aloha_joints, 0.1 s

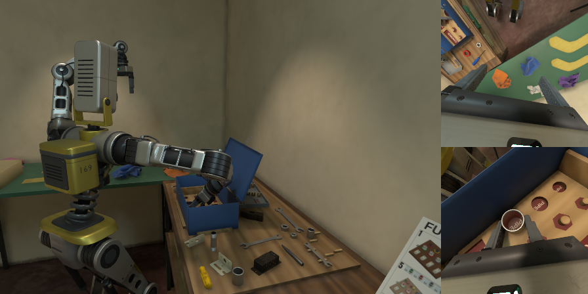R joints 74 90 -103 112 -51 64 -103, 272 -288 42, -17 69 -71, 97 24 0, 41. L joints 165 18 -137 63 -26 115 -150, 360 183 536, 0 0 -100, 0 100 0, 110. Torso joints 396. Base. Camera -601 -870 549, 87 44 -22, 45 -89 2
[2.886, 0.311, -2.384, 1.107, -0.446, 2.014, -2.622, 1.00, 1.296, 1.573, -1.797, 1.957, -0.892, 1.125, -1.794, 0.37, 0.396, 0.000, 0.000, 0.000]

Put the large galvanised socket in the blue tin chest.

[2.885, 0.310, -2.384, 1.104, -0.446, 2.016, -2.623, 1.00, 1.295, 1.571, -1.798, 1.959, -0.903, 1.120, -1.785, 0.51, 0.396, 0.000, 0.000, 0.000]
